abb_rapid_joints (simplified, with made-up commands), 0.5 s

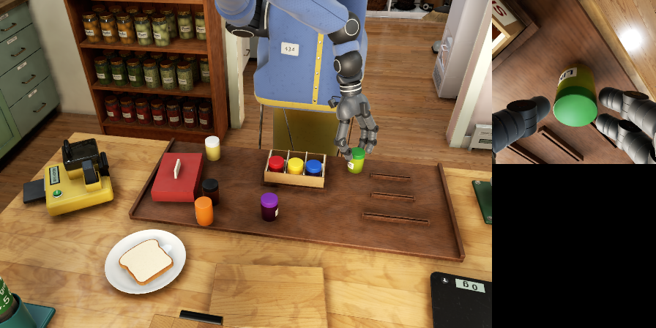R joints 130 1 -111 126 -48 4 74, 522 217 946, 22 22 -95, -78 63 -3, 48, tips 0 -36 177, 15 35 178, -15 35 178. Torso joints 564. Base. Camera 1587 163 1714, -76 -21 -62, -24 97 -3
MoveAbsJ [129.7,1.5,-110.7,125.7,-48.1,3.7,73.6], v10, fine, tool0;
g_MoveTo 48.5;
Set_thumb [0.0,-36.2,176.5];
Set_index [15.2,34.7,177.8];
Set_middle [-15.2,34.8,177.9];
Set_torso [564.4];
Set_base [0.0,0.0,0.0];

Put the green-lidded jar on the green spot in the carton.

g_MoveTo 22.7;
Set_thumb [0.0,-21.8,173.9];
Set_index [15.2,24.9,176.0];
Set_middle [-15.2,24.6,176.2];
